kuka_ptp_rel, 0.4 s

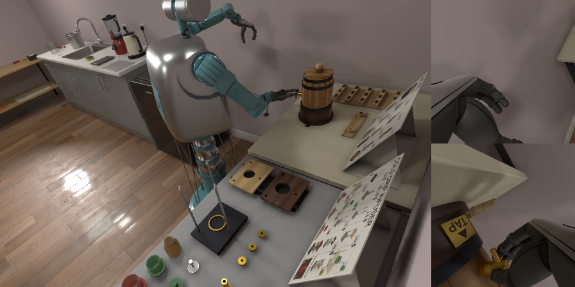R joints 43 -2 -84 58 -58 -90 6, 545 -85 882, 52 -82 24, 85 50 -14, 10, tips 13 34 124, 23 58 125, 7 60 125. L joints 88 68 -70 95 70 -70 30, 559 404 1080, 0 1 -100, -100 -3 0, 56, tips 15 -11 125, 24 -82 126, 6 -82 126. Torso joints 326. Base. Camera -217 -1110 1575, 20 78 -60, 90 -39 -21

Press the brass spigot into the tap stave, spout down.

R: PTP_REL {A1 -0.36, A2 -2.35, A3 -0.21, A4 -1.83, A5 -0.47, A6 -0.69, A7 -0.19}
R: GRIP(0.0)
L: PTP_REL {A1 -0.09, A2 0.29, A3 0.04, A4 0.06, A5 0.17, A6 0.19, A7 -0.16}
L: GRIP(56.7)
SET_base({forward 0.0, left -0.3, turn_left -0.01})
